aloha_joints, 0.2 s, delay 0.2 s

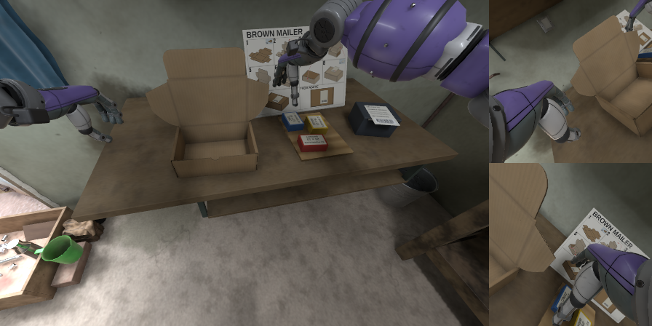R joints 124 47 -87 81 71 -61 29, 676 -237 982, 5 -3 -100, 99 15 5, 96, tips 15 -12 123, 21 105 125, 4 106 125, -13 107 122. L joints 128 69 -95 116 62 -45 44, 574 217 989, 25 -13 -96, -92 27 -27, 36, tips 15 -21 124, 21 -72 125, 4 -72 125, -12 -73 121. Torso joints 366. Base. Camera 183 -15 1244, 66 -13 -74, -19 -98 0
[2.238, 1.204, -1.656, 2.022, 1.080, -0.793, 0.769, 0.37, 0.015, -0.021, 0.124, 0.021, -0.072, 0.125, 0.004, -0.072, 0.125, -0.012, -0.073, 0.121, 2.172, 0.816, -1.523, 1.416, 1.238, -1.066, 0.514, 1.00, 0.015, -0.012, 0.123, 0.021, 0.105, 0.125, 0.004, 0.106, 0.125, -0.013, 0.107, 0.122, 0.366, 0.000, 0.000, 0.000]

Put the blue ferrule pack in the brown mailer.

[2.227, 1.204, -1.661, 2.021, 1.071, -0.783, 0.773, 0.37, 0.015, -0.022, 0.124, 0.021, -0.071, 0.125, 0.004, -0.072, 0.125, -0.012, -0.073, 0.121, 2.101, 0.767, -1.538, 1.167, 1.258, -1.009, 0.504, 1.00, 0.015, -0.012, 0.123, 0.021, 0.106, 0.124, 0.004, 0.106, 0.125, -0.013, 0.107, 0.122, 0.370, 0.000, 0.000, 0.000]
